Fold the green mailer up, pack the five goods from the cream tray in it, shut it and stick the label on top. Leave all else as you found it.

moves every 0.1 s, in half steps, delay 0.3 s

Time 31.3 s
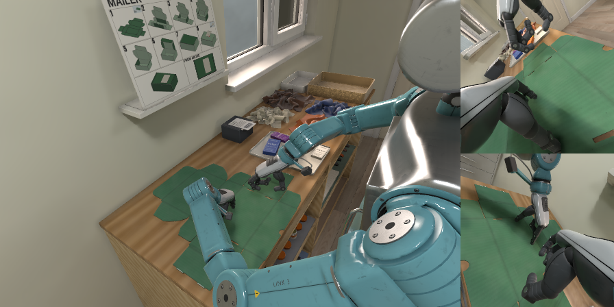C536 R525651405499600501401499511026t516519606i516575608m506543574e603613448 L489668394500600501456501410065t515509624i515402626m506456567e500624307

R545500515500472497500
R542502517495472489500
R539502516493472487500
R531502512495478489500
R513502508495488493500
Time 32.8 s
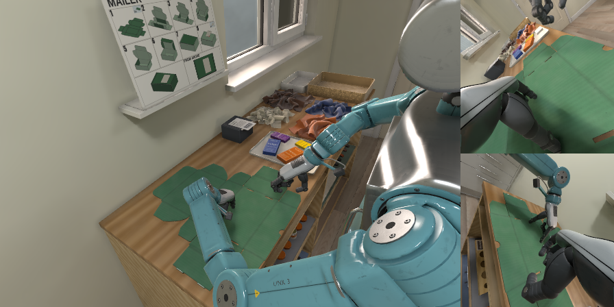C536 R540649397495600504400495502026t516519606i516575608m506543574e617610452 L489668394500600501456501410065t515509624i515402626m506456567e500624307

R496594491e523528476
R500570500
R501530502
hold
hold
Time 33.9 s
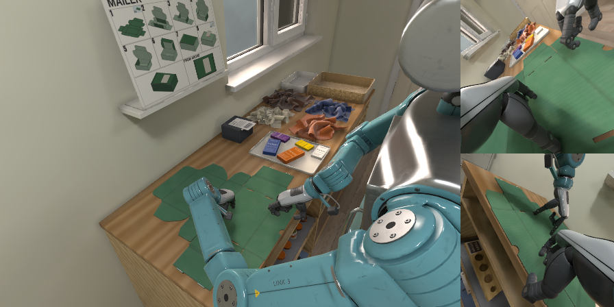C536 R538667389493600505403492523026t516519606i516575608m506543574e612626438 L489668394500600501456501410065t515509624i515402626m506456567e500624307

R489510505i500501500
R482508513 L500530493
R476506517i499503502 L503530490
R478502518499500498500i499504503 L505530489
R482498516498500497500t498503499i499505503 L505528489
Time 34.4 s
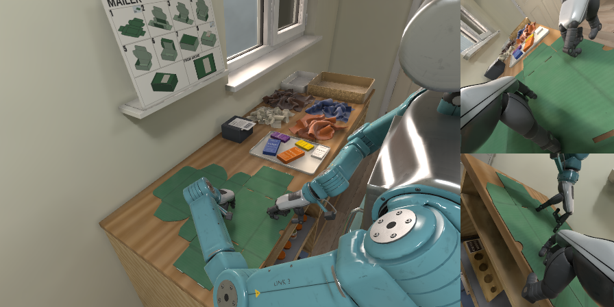C536 R537672389493600505403492523024t516519606i517573606m506543574e613627437 L489668394500600501456501410065t515509624i515402626m506456567e500624307

R482490516497502492500t496505498i499505503 L505528489
R482482516495502489500t495507497i499505503
R479472515492500489500t494508495i499505502e473478517
R477466516491500487500t493509495
R485472510487500482500t499502499i500498499 L501528492
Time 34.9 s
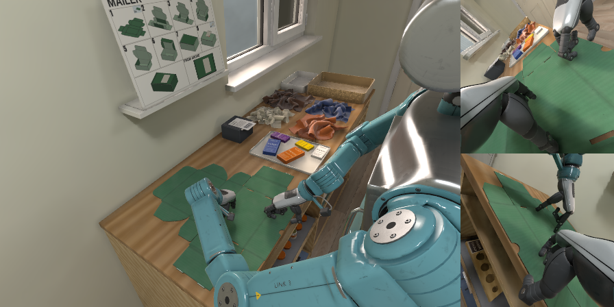C536 R535672390496600502403496522030t520513609i516574607m506543574e611626438 L490668393499600501457501410065t511508624i513402626m506456567e501624306

R485472510487500482500t501498501
R482474513488500484500 L500528493
R479478512488500484500t501498501 L497528495
R477482516488500484500i500499499 L495528496
R474484519490500485500 L493528497
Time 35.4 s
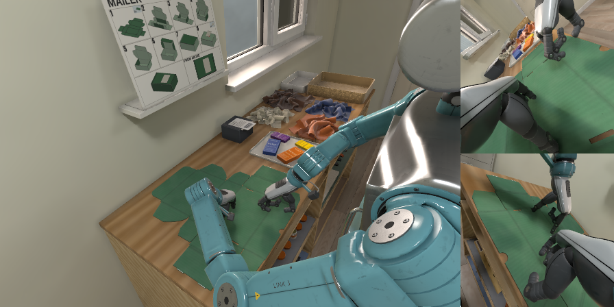C536 R531664393509599493403510523025t515520606i516577608m506543574e604621442 L490668393499600501457500410065t511508624i513402626m506456567e501624306

R472488520490498485500
R471492518488498484500
R471498521488500484500
R469502522491500487500
R467502526 Li500503501m500500499
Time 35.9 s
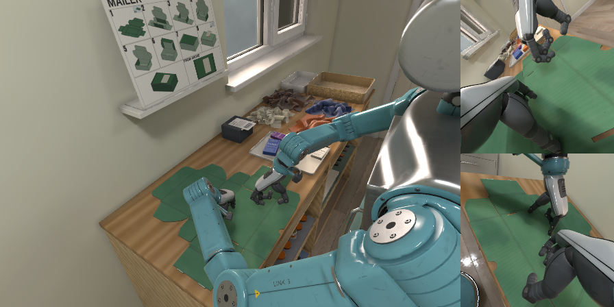C536 R526659397523596484405526520026t516519606i516575607m506543574e597616443 L489668393500600501456501410065t515509624i515402626m506456567e500624307

R467502526500500500500
R467508526506502508500
R465516527512502516500
R466526524515500521500
R471528521515500521500
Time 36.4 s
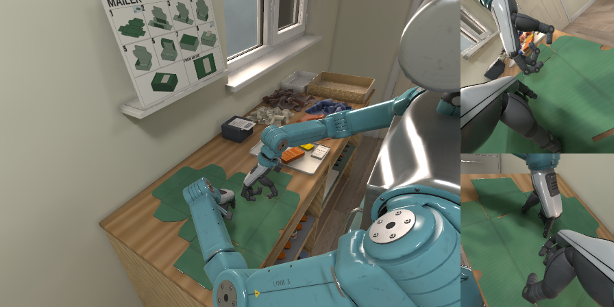C536 R519659402531593478408535518026t516519606i516575607m506543574e591614442 L489668394500600501456501410065t515509624i516402626m506456566e500624307

R482520513510500515500
R493506505505500507500
R510482493503500505500
R524462483505500507500e513490515
R535448477507500510500
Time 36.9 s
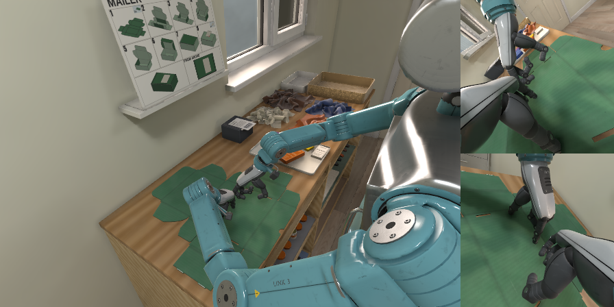C536 R511664408516598488404519521026t516518606i516575607m506543574e592615441 L489668394500600501456501410065t515509624i516402626m506456566e500624307

R538446478509498513500
R542462490510490515500
R546482506513480515500
R548490515513476515500
R548492515510474515500
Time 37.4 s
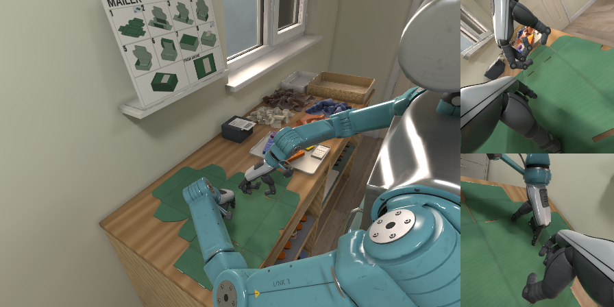C536 R518654403508599494403509522026t516518606i516575607m506543574e596614444 L489668394500600501456501410065t515509624i516402626m506456566e500624307

R548492515510474515500
R548492515510474515500
R547496513505474504500
R543502516497472492500
R540504515493470487500
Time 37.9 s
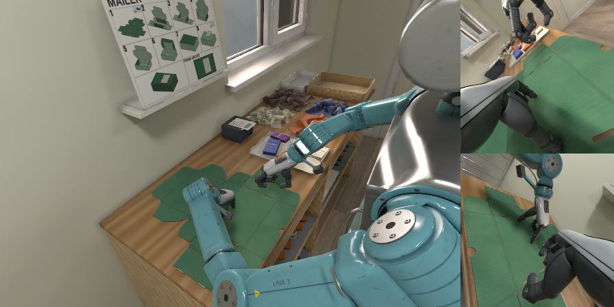C536 R530649406493600505400493502026t516518606i516575607m506543574e613610451 L489668394500600501456501410065t515509624i516402626m506456566e500624307

R538502515493472487500
R523502511496484491500
hold
hold
R498500501
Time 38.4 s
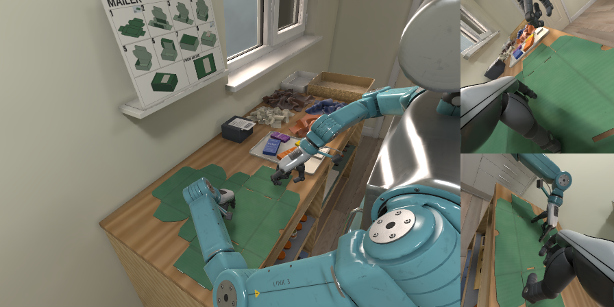C536 R543649410496600503403497475026t516518606i516575607m506543574e628599457 L489668394500600501456501410065t515509624i516402626m506456566e500624307

hold
hold
R468518538496482501500 L498496494
R437532577494464502500 L491468491
R422534598492458506500 L463460480505504497500
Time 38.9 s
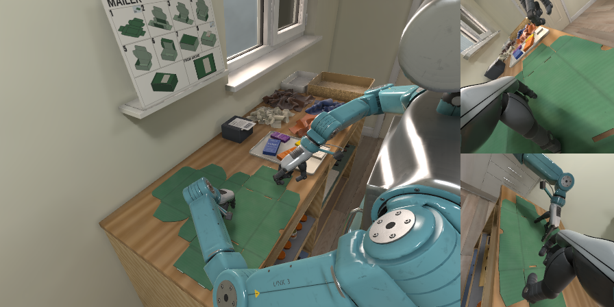C536 R543649410497600502403498474026t516518606i516575607m506543574e628599457 L489668394500600501456501410065t515509624i516402626m506456566e500624307

R424532596493458507500 L435472461508508494500t501504499i500495499m500500506
R424532594494458509500 L418484451510508493500
R519492474502510499500e517498500 L521504512498498501500t500505499m500500506
Lm500500504
L542502521
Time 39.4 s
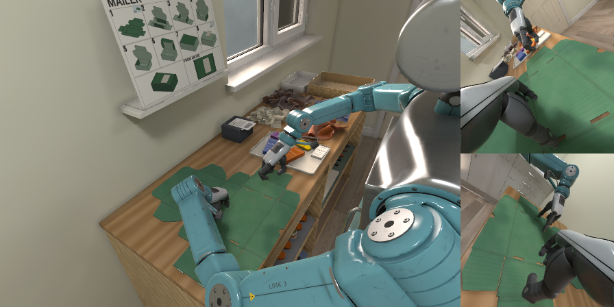C536 R529656427495600496414494449026t516518606i516575607m506543574e620597459 L482662389502600503454503411058t515503625i515404627m506456567e497621304

hold
hold
R480510524497490500500 L480498490502502499500
R465516544497480502500 L462492478505504497500
R454520555496474505500 L447494471507504495500
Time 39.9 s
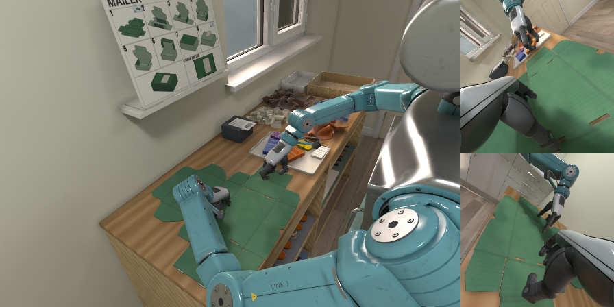C536 R532654424495600497412495453026t516518606i516575607m506543574e622596459 L485662390501600502455502411065t515508624i515401626m506456574e498622304

R454522555496474505500 L446498470507506495500
R454520555496476505500 L449494470507506495500
R455520554498476504500 L449494470505506497500
R454522555498474504500 L447494471505504497500
R455522557498474504500 L447494471505504497500
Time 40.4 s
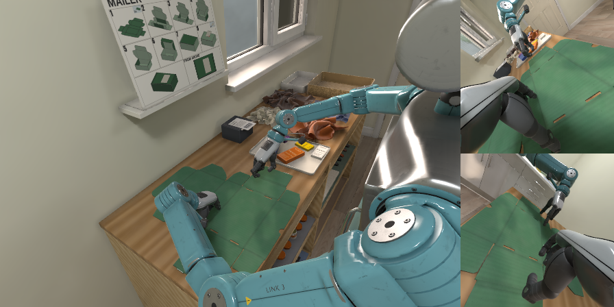C536 R522659436494600493422491438026t516518606i516575607m506543574e610600456 L474661384505600507452508413065t515508624i515401626m506456574e494618302

R462530547498480504500 L456506477505504497500
R479548525 L476532487
R494554509 L495544496
R502540503 L504534499
R508522497 L508518494
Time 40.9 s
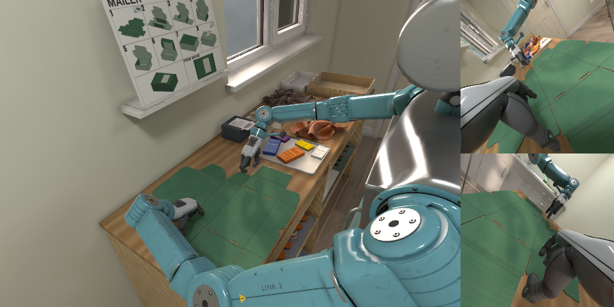C536 R512664447492599488436486424026t516518606i516575607m506543574e592603449 L462660378508599511449514415065t515508624i515401626m506456574e491614302

R515512490 L515508490
R524510483t501500500 L520506486
R534510478t503499500e550506521 L523506484t503499500
R534510478e546504519 L520506486
R522508486t504499501 L512506489
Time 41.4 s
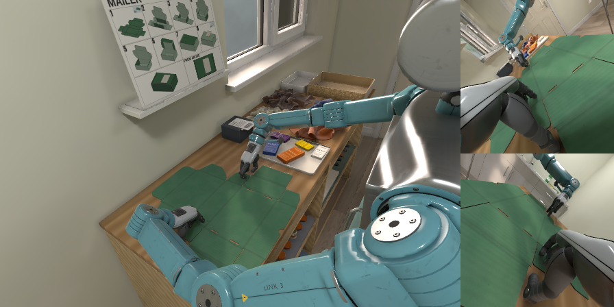C536 R512671448492599489437486424025t514519606i516575607m506543574e589606446 L463666377508599511448514416065t513508624i515401626m506456574e492616302

R511498495t504498501 L505496497t505498501
R501478502t504498501 L500474500
R504464492500506500500 L509462509499498498500
R517466466503520505500t499500500 L531474522497496502500t499500500
R532480442506532508500 L552494534493494505500
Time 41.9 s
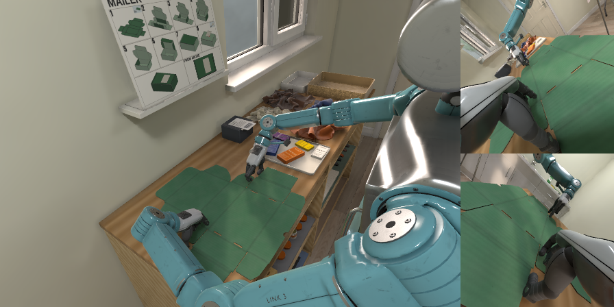C536 R517671444492599489437487424025t516519606i516575607m506543574e598606450 L467666374508599511448513415065t514508624i515401626m506456574e494619297

R538484433506536508500t498501500 L560500539493494505500
R535484433506536508500 L558500537493494505500
R536484430505536507500 L556502536493494505500
R535486428503536508500 L556502536492492503500
R532488428504534509500 L557500538492492503500
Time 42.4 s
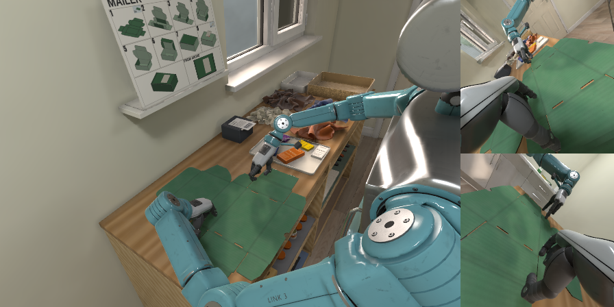C536 R522664435487599495424487437026t517518607i516575607m506543574e614603455 L475661380505600507451509413064t516507624i515401626m506456574e495621298

R530488429504536509500e546562465 L556500536493494505500
R529498427504540512500e545588443 L539500524495496503500
R529510420503546518500e541600424 L516500508
R526516413502548520500e539610396 L501500502
R526518410504550522500e539614366
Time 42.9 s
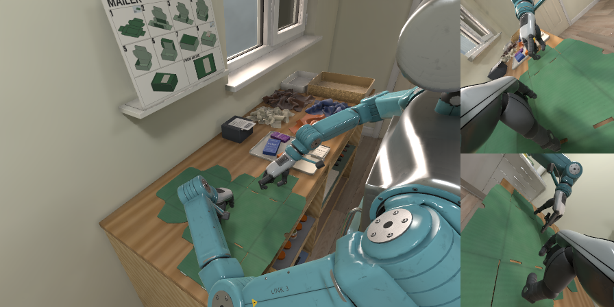C536 R531661417480598505409483463026t516519607i516575607m506543574e627607453 L490661389501600501456501410064t516507624i515401626m506456574e499624303

R528520409502552520500e539602344
R527518417503548518500e533576351
R514510448503528510500
R505504479503510505500
hold
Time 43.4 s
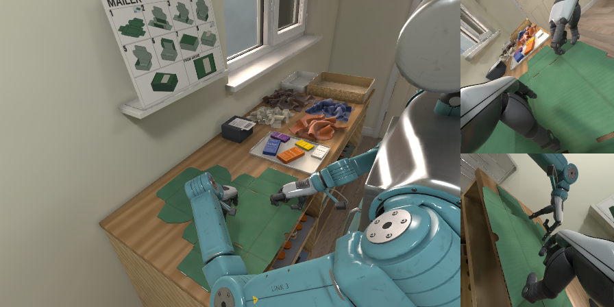C536 R538664395468593517406467503026t516519607i516575607m506543574e638634425 L492662391500600500457500410064t516507624i515401626m506456574e500624304

hold
hold
hold
hold
hold
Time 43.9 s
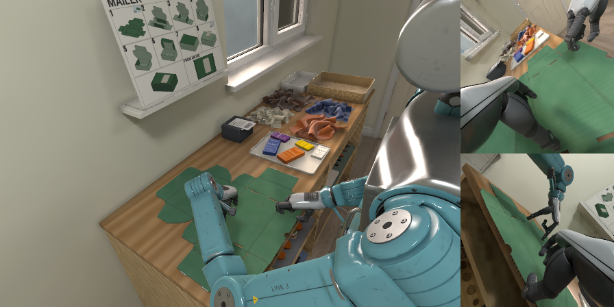C536 R540665388466591523409462515026t516519607i516575607m506543574e641639413 L492661391500600500457500410064t516507624i515401626m506456574e499624304

R502500499
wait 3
R504506495504492499500 L503518498501502502500
R507510490509486499500 L506536498
R509512489513482498500 L503538498
R507514490513484501500 L502530499
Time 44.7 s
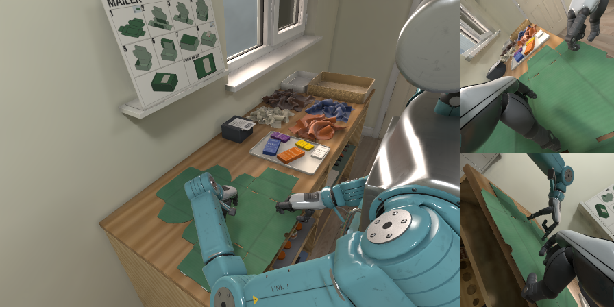C536 R540665388466591523409462515026t516519607i516575607m506543574e641639413 L492661391500600500457500410064t516507624i515401626m506456574e499624304

R505530494507490500500 L500526500
R500544497 L500530497t499500500
R493534505500498500500 Li499497499
R485514510 L499530496t499498501i500496499
R480504514 Lt499497501i500495499
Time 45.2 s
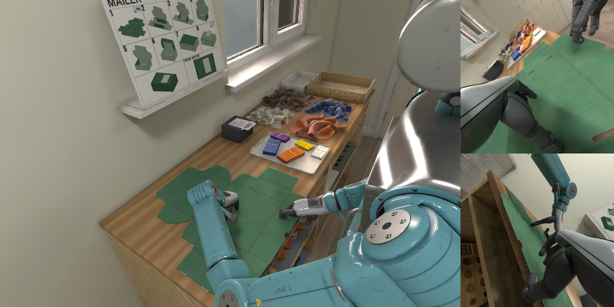C536 R542669386464589527407462500026t516519607i516575607m506543574e642638415 L492668391500600501457501410065t516509624i515401626m506456574e501626303

R477500516i500501501 Li500495498
R483492514494502492500
R490484510491502487500i500501502 Lt499496501i500494498
R493480505488500484500i500500501
R493478505488500484500 Li500493497
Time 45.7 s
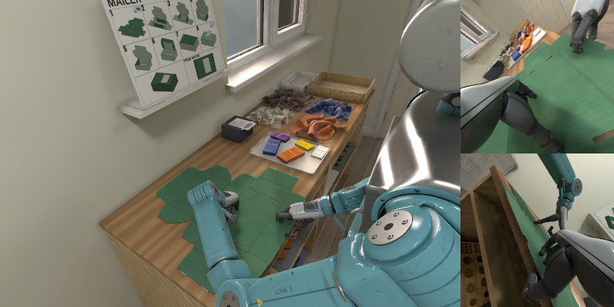C536 R539673388463589526408462499025t516519607i516575607m506543574e641638416 L492668391499600501457501410066t515509624i515401626m506456574e501626303

R492478506487502482500i500500499 Lt499495501
R490478507486504483500e464498516 Li500493497
R487476507487504485500t499501499 L499530496t499494501i500493497
R484476509487506485500 Li500492497
R484476509487506485500t499502498 Li500492496
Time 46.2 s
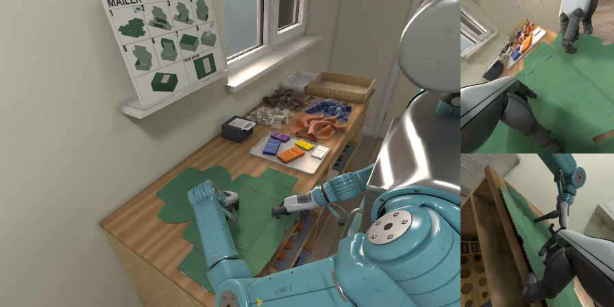C536 R538669389476595518403475503026t517518607i516575608m506543574e634638419 L492668391499600501457501410066t515509624i515401626m506456574e501626303

R483476510488508484500t499502498 Lt498493501i500492496
R479478512488508484500 Li500491496
R476480515488508484500 Li501491496
R474482516488508484500t499502498 Lt499492502i501490495
R474484516488508484500 Li501490495
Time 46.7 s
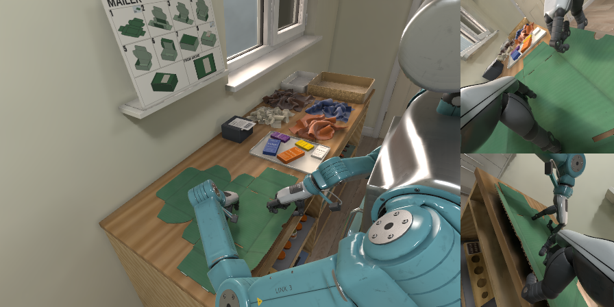C536 R536664391491599507401490511027t516518607i516576607m506543574e623638421 L492668391499600500457500410066t515509624i515400625m506456574e501626303

R473486517488508484500 Li501490495
R471490518488510484500 Lt498491502i501492495
R471494518488510484500t500501499
R470496519487508482500t501501499 Li501495497
R461500525486506478500 Lt498490502i500498499
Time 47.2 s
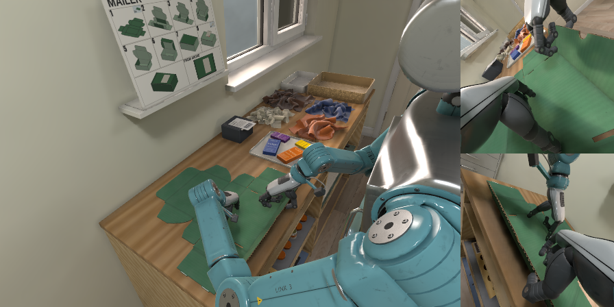C536 R531660393504600498402504517026t516519606i516576607m506543574e614638421 L492668391499600500457499410068t515509624i515396624m506456574e501626304

R453506531484504474500 Lt499489503i500504502
R452510532 Li500505503
R454516533499502498500 Lt499488503i500507504
R459522529507500510500 Li500509504
R464526526510500515500 Li500510504
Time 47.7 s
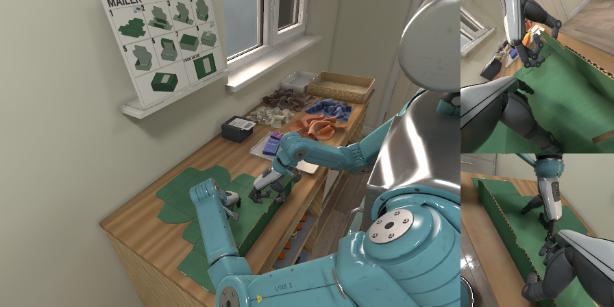C536 R523659399523596484406526521025t517519606i516576607m506543574e598634421 L492668391498600498457497410072t515509624i516389620m506456574e501625304

R477520516 Li500511504
R492506506 Lt499488502i500512504
R508488494503502505500 Lt500487502i501513504
R521466485506502508500 Li501513504
R533450477507500510500t499500500 Li501513504
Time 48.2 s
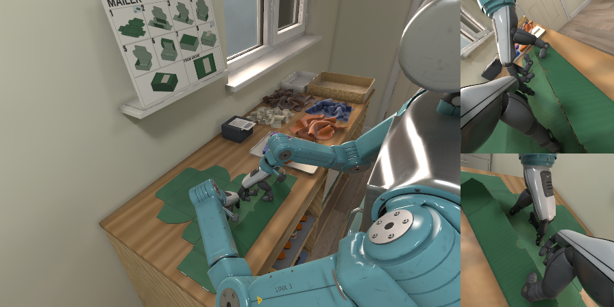C536 R516663404516598488404519522026t518519606i516576607m506543574e598634422 L492668391498600499457499410070t514509624i515392623m506456574e501626304

R537446476509498513500 Lt500485503i501514504
R543462489512490513500 Lt501484503i501514504
R550480504512480513500 Li501514503
R551490513512476513500t500499501 Lt501483503
R549492514512474516500e576484541 Li501514503
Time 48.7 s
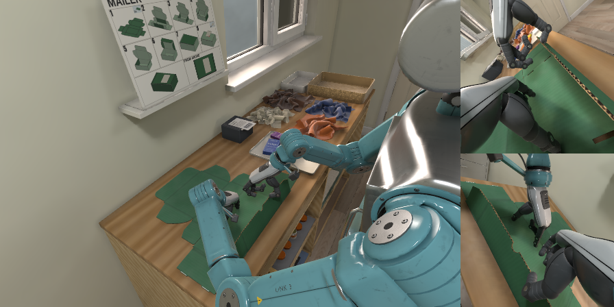C536 R521654400508599494403509523025t517519606i516576607m506543574e602635422 L492668391499600500457500410069t515510623i515396624m506456574e501626304

R549492514512474516500 Lt501482503
R549492514509474513500
R545494515505474504500 Lt501481504i501515504
R542500514498472494500
R540504515493470487500 Lt501481504i501516504
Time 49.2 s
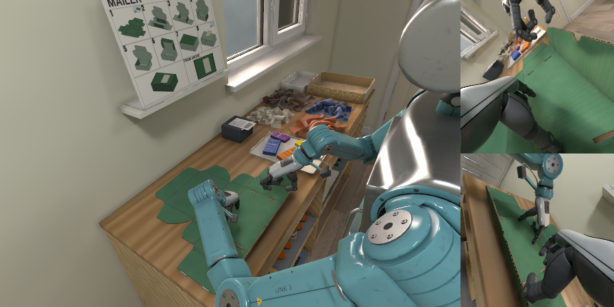C536 R534650403493600506400493503026t517518607i516576607m506543574e620632431 L492668391499600501457500410069t515510623i515397624m506456574e501626304

R538502515492472486500
R523500511496484491500
R508502504498494497500
hold
Li501512502
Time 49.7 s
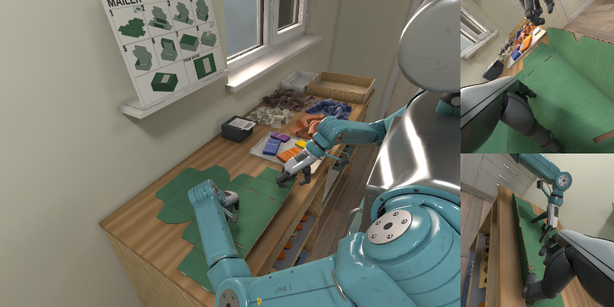C536 R546649406496600503403497478026t517518607i516576607m506543574e633622442 L492668391499600501457500410066t515509624i515400625m506456574e501626304

Lt500482503
Li501511502
hold
R495502503 Li501508501
Li501507501
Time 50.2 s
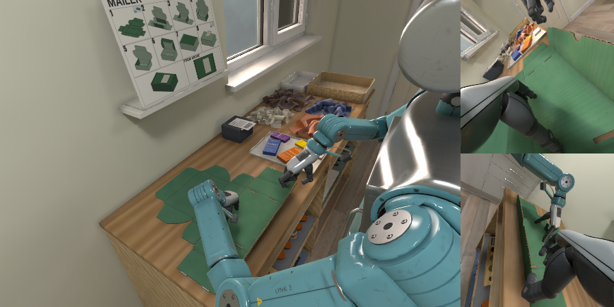C536 R547649406497600502403498475026t517518607i516576607m506543574e634621443 L492668391499600501457501410065t515509624i515403626m506456574e501626304

Li501505500
Li501504500
Li501502500
Li501500499
R495510503501500502500t499494504i499505504 Li501499499
R492524506505500507500t499490511i499511513 Li501498499
R490536510507498510500t499487515i499512517 Li500497498
R490538510508498511500t499491513 Li500497498
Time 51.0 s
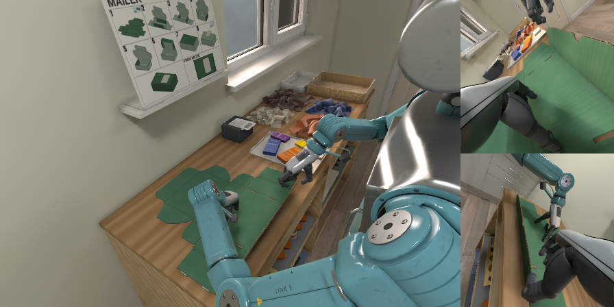C536 R547649407497600502403498475026t517518607i516576607m506543574e634621443 L492668391499600501457500410065t515508624i515402626m506456574e501626304

R484546516509498513500t500494507 Li500496498
R476556522513500518500t501499503i500502502 Li501495497
R470546527512498516500t502500501 Li501495497
R465518530507492507500t501499500i500501500 Li501494497
R461496528503486498500t499499500 Li501494497
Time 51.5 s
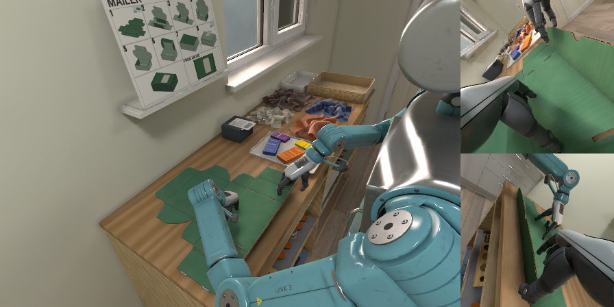C536 R544657409488599508404491474047t515504623i515589625m506543574e639622440 L492668391499600500457499410064t515507625i515399625m506456574e501626304

R463490517500482493500t499499500 Lt501485502i501494497
R464492508497480492500t498499500 Li500493496
R465492506498478494500t498500500 Lt500486502i500493496
R464494498499478491500 Li500493496
R464494491499478491500t498501500 Lt500487502i500493496
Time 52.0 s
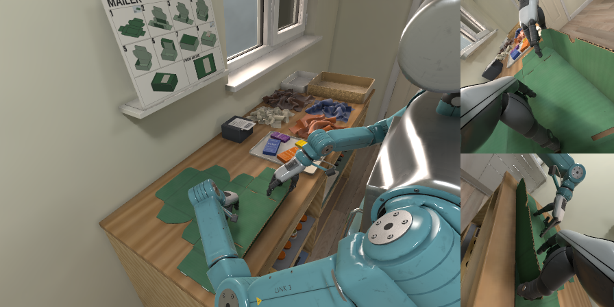C536 R536662415483598513407489465049t516503624i515590625m506543574e634622441 L492668391498600499457499410064t515506625i515398625m506456574e501626304

R462496485497478490500 Li500492496
R464496484497478490500 Lt500488502i500492496
R466496480496480491500 Li500492496
R473500473495478489500 Li501494496
R477502467495478489500 Lt501488502
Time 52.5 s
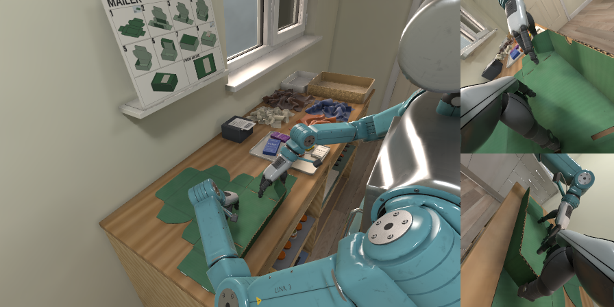C536 R527660414488599508415494447050t515502624i515590625m506543574e620620445 L492668391498600499457498410065t515506625i515396624m506456574e501626304

R477502465495478489500t500502500
R480506455496478491500 Lt500488502i500499499
R487510440495478493500t500502501 Li500502502
R495516435497482495500 Li500504503
R507518441498492497500 Li500507504
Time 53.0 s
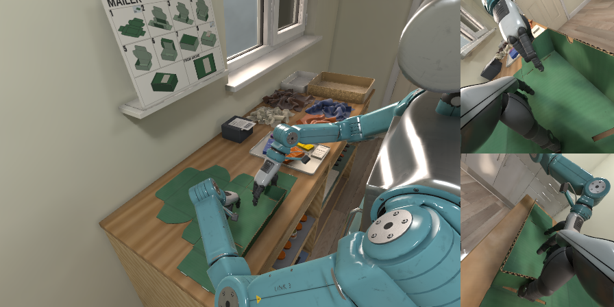C536 R521660406496600503427499432050t514502624i515590625m506543574e606620443 L492668391498600498457497410069t515507624i516390620m506456574e501625304

R510516459t501502500 Li500508503
R506510481499500498500 Lt501488502i500509503
R495498513500500500500t502502500 Li500510503
R487486551501500502500 Li500511504
R490474571503508505500 Li500512504
